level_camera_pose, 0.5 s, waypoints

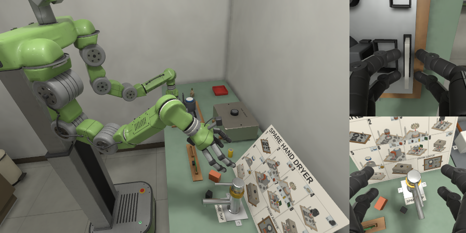R 136 490 451, 70 71 -9, -13 0 -99, 94, tips 19 -55 147, 18 55 147, -18 55 147, -18 -55 147. L -70 751 1195, 2 100 -1, -100 1 -7, 20, tips 19 18 147, 18 -18 146, -18 -18 147, -18 18 147. Base. Camera 807, -5 58 82, 100 8 0
R534623363570571491487500401094t500500500i500500500m500500500r500500500 L483688549502600499400501493020t500500500i500500500m500500500r500500500 B500500500

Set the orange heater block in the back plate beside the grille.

R534622363569571491487500401094 L483678549502600499400501493021t500499500i500499500m500499500r500499500
